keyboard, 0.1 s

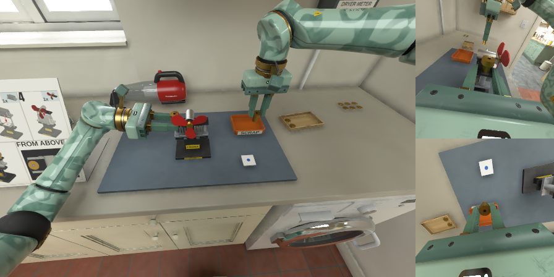R 148 283 384, 0 100 0, -99 0 -10, 24. L -99 301 358, 99 14 7, 7 -1 -100, 32. Base. Head -5 46. Camera 1355, 0 72 69, 100 0 0

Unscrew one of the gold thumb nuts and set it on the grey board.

R> d5 f18 w1 x24 L> x32
